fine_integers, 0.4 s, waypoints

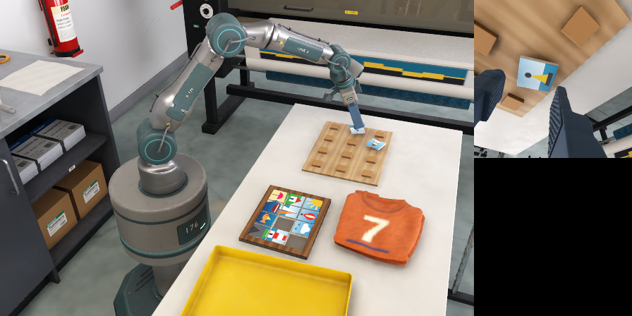R 460 556 63, 22 32 -92, -63 77 11, 54. Base. Camera 1067 -803 915, -53 62 -58, 78 63 -4
46013,55648,6281,-9101,26497,3328,5449,0,0,0

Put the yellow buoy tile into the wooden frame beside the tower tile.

46613,56312,3586,-9103,26498,3328,5449,3,-8,-1
